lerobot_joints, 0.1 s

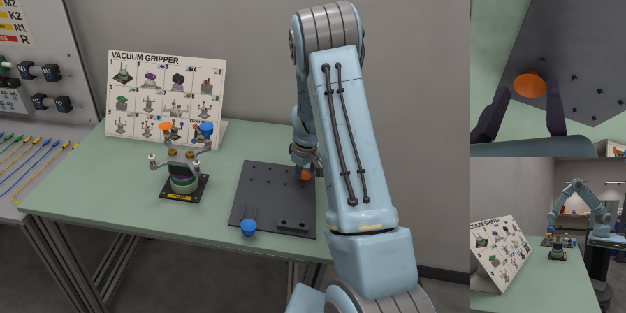R joints 49 43 -18 109 15 36 -64, 286 -433 43, 0 0 -100, 49 87 0, 49. Torso joints 561. Base. Camera 149 261 651, 35 -70 -62, -89 -46 2
{"j1.pos": 49.2, "j2.pos": 43.1, "j3.pos": -18.3, "j4.pos": 109.5, "j5.pos": 14.8, "j6.pos": 36.2, "j7.pos": -63.6, "grip.pos": 68, "t1.pos": 561.3, "forward.pos": 0.0, "left.pos": 0.0, "turn_left.pos": 0.0}

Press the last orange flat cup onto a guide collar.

{"j1.pos": 49.6, "j2.pos": 44.0, "j3.pos": -17.9, "j4.pos": 109.3, "j5.pos": 15.6, "j6.pos": 35.2, "j7.pos": -63.4, "grip.pos": 60, "t1.pos": 561.3, "forward.pos": 0.0, "left.pos": 0.0, "turn_left.pos": 0.0}
